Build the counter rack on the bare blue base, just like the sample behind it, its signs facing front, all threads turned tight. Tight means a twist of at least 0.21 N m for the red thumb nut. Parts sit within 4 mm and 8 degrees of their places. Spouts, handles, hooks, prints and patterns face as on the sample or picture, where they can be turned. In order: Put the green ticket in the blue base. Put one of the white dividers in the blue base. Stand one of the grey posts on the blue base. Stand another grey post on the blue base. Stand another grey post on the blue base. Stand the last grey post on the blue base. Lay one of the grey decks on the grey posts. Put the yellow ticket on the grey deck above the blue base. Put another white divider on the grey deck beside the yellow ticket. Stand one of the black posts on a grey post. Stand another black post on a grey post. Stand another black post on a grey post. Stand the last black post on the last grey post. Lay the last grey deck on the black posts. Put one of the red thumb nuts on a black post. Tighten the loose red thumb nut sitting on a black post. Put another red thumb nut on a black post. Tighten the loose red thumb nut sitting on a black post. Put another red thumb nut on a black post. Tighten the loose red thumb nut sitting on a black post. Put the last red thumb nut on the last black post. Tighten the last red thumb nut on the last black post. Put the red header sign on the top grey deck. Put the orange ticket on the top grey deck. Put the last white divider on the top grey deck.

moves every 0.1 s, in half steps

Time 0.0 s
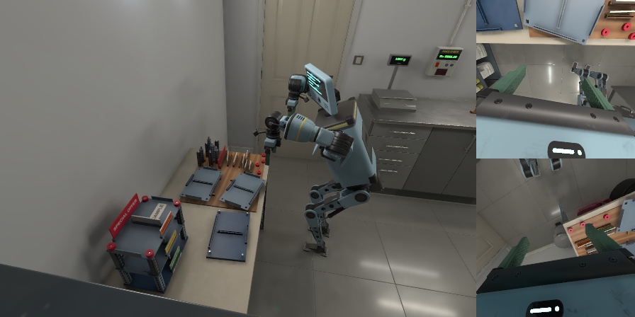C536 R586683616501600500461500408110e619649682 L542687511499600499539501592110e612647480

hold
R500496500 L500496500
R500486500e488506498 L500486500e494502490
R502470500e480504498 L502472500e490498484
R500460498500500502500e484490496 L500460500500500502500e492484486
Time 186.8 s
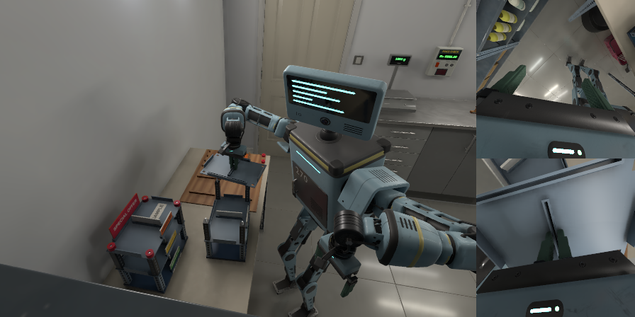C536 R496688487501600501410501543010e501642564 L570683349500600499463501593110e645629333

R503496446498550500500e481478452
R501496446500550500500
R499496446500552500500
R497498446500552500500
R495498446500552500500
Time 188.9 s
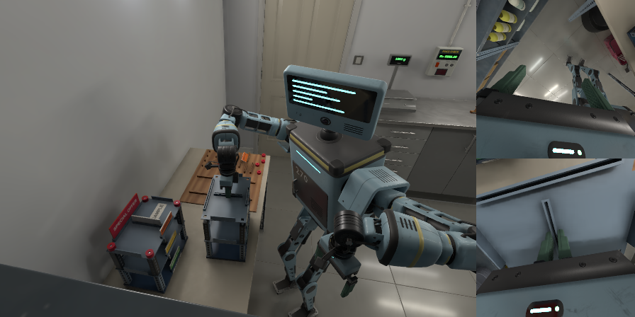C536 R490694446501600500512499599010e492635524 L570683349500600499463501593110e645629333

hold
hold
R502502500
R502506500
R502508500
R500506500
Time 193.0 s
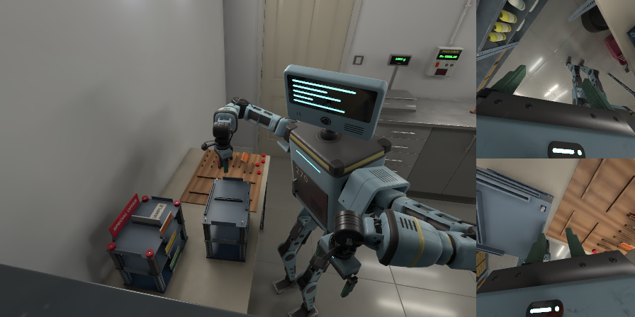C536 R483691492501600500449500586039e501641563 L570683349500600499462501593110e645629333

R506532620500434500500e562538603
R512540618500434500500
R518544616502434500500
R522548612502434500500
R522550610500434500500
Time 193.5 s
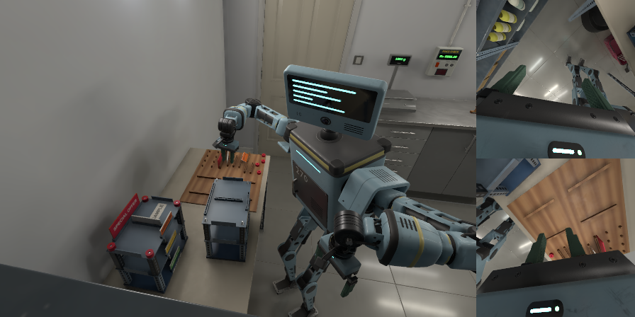C536 R487702524501600500408501540039e521652589 L570683349500600499463501593110e645629333

R526554610500436500500
R530556608502436500500
R532556606502436500500
R534556603502436500500e605528536
R540558601500434500500e610526528
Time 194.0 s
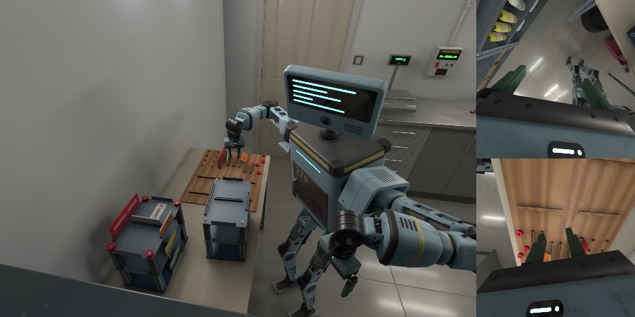C536 R496718553501600500402501481039e550661604 L570683349500600499462501593110e645629333

R546558599500432500500e608520518
R554560597502432500500e606512510
R559560589502432500500e604506504
R571558581500434500500e604500496
R581558571500436500500e606492490
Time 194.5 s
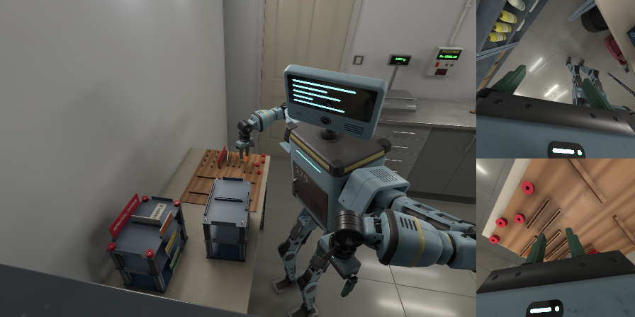C536 R510732576500600500428500431039e580664607 L570683349500600499463501593110e645629333

R587556559500444500500e596492482
R585552547502456500500e586490481
R571546537502472500500e562480483
R554538527500486500500e532466489
R534528517500494500500e510466496
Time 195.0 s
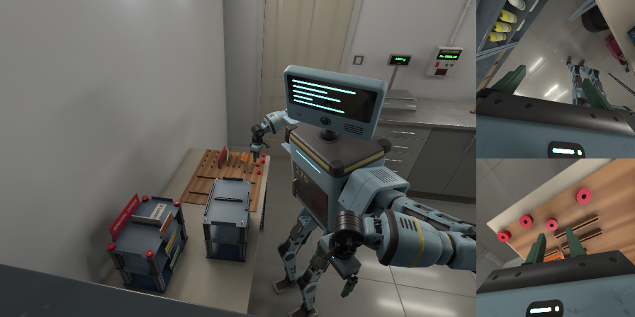C536 R532747588500600500456500410039e600659603 L570683349500600499462501593110e645630333

R516518510e498480500
R506510504e494490502
Re496496502
hold
hold
hold
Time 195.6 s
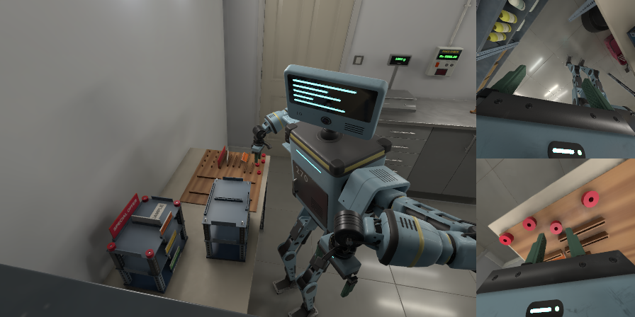C536 R534748589500600500457500410039e599656603 L570683349500600499463501593110e645629333

hold
R500508498500492500500
R500520498500484500500
R498530500500488500500
R500536500500494498500e484516504
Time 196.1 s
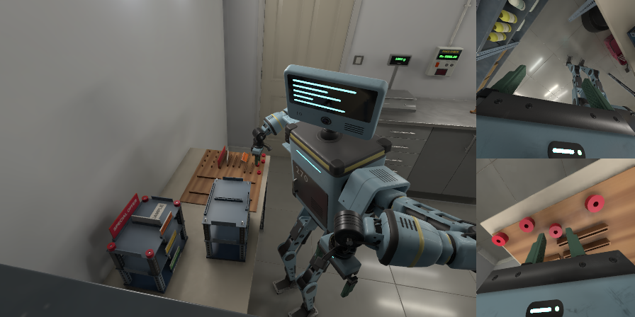C536 R533753589500600500464500407039e597656604 L570683349500600499463501593110e645629333

R500530500
R500520500
R500510500
hold
hold
hold
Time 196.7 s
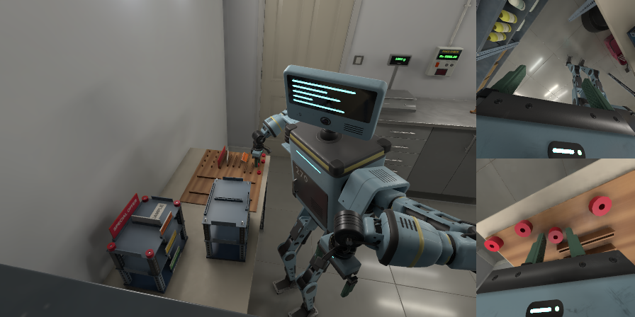C536 R534757589501600500465500406039e595658604 L570683349500600499463501593110e645629333

R500500500500500500461
hold
hold
hold
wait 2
R500490500
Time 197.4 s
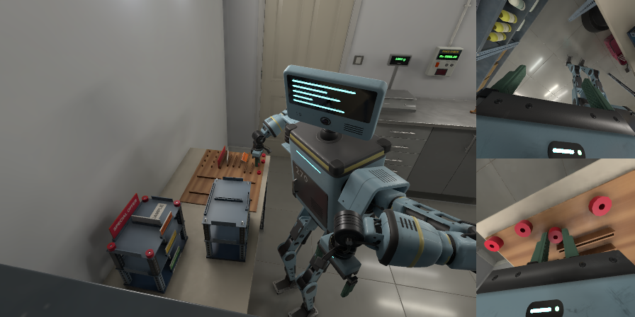C536 R534757589501600500465500406026e595658604 L570683349500600499463501593110e645629333

R500476500
R496458498e516486496
R488440494e516484496
R472424484500498500500e502482500
R456414477500494500500e484486504
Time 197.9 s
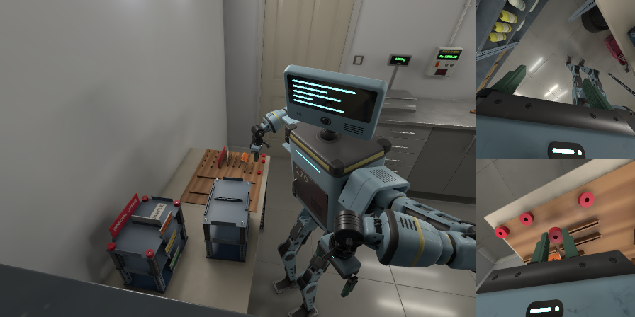C536 R530744587501600500465500406026e597655603 L570683349500600499463501593110e645629333

R439410469500488500500e462492511
R427410463500482500500e442496515
R421412457500476500500e426502515
R419418451500472500500e410506511
R421424439500468500500e402508510
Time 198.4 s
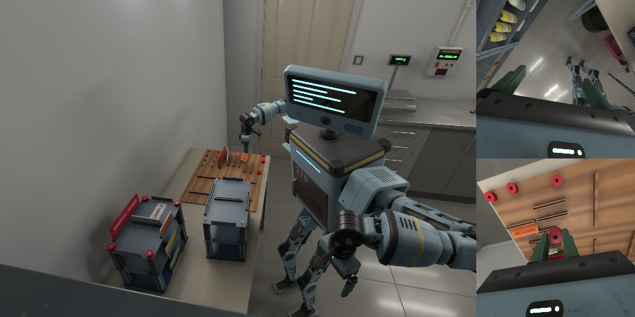C536 R513722578501600500480500402026e581654607 L570683349500600499462501593110e645629333

R427430427500466500500e394508504
R435438415500466500500e390508496
R442446405500466500500
R452452395498464500500
R460456391498466500500
